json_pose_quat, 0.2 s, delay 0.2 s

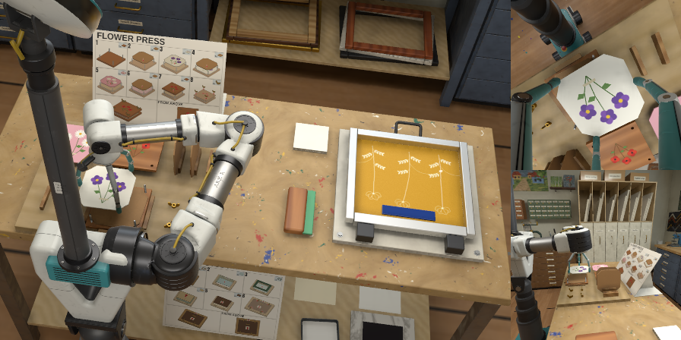R 396 61 98, -1 1 -100, 86 51 0, 160, tips 0 -85 200, 76 44 200, -74 44 200. Base. Camera -742 -409 1695, 62 3 -78, 12 -99 6
{"arm": {"position": [0.396, 0.061, 0.098], "rotation": [0.005, -0.497, -0.868, -0.001], "gripper": 0.160, "thumb": [0.000, -0.085, 0.200], "index": [0.076, 0.044, 0.200], "middle": [-0.074, 0.044, 0.200]}, "base": [0.000, 0.000, 0.000]}

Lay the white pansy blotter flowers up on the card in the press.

{"arm": {"position": [0.400, 0.027, 0.096], "rotation": [0.002, -0.497, -0.868, 0.004], "gripper": 0.145, "thumb": [0.001, -0.071, 0.203], "index": [0.050, 0.030, 0.205], "middle": [-0.052, 0.032, 0.204]}}
